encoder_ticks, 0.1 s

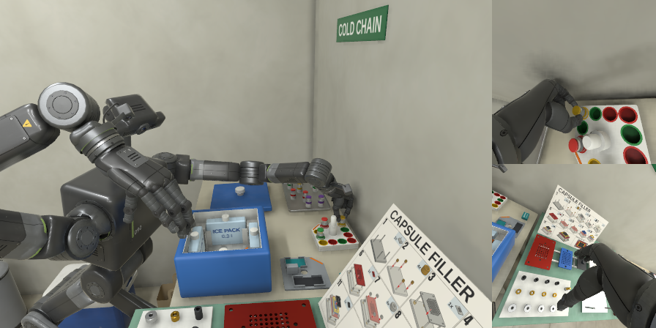R joints 22 127 34 109 121 -81 36, 378 -302 359, 0 0 -100, 100 0 0, 96, tips 15 -12 123, 21 106 124, 4 106 125, -13 107 122, -28 104 102. L joints 89 25 -60 64 30 -97 72, 706 276 52, 1 2 -100, -68 -74 -2, 9, tips 15 -30 124, 15 -62 125, 7 -45 62, -10 -43 56, -22 -42 50. Torso joints 158. Base. Camera 661 -688 628, -27 89 -36, 96 27 -6
2297,3495,2430,3290,3430,1127,2455,96,15,-12,123,21,106,124,4,106,125,-13,107,122,-28,104,102,3057,2338,1369,2780,2393,943,2865,9,15,-30,124,15,-62,125,7,-45,62,-10,-43,56,-22,-42,50,158,0,0,2048

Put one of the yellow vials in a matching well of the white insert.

2298,3495,2430,3290,3430,1127,2456,96,15,-12,123,21,106,124,4,106,125,-13,107,122,-28,104,102,3057,2338,1369,2780,2392,944,2866,11,15,-28,124,15,-63,125,7,-45,63,-11,-43,55,-21,-41,51,158,0,0,2048
